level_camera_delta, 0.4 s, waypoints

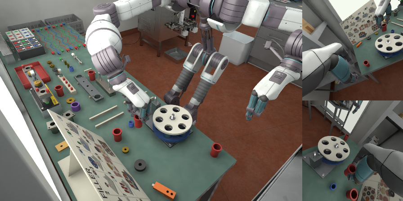R -32 584 556, 0 100 0, 81 0 -59, 18, tips 22 31 153, 23 85 154, 9 54 84. L 377 484 497, 0 100 0, 72 0 69, 27, tips 21 -25 153, 22 -90 155, 9 -54 93. Base. Camera 710, 2 67 75, 100 -3 0

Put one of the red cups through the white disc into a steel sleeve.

R566465522500500500485t501514496i502485496m500500497 L500501500500500500501t500501500i500500500m500500500 B500500500
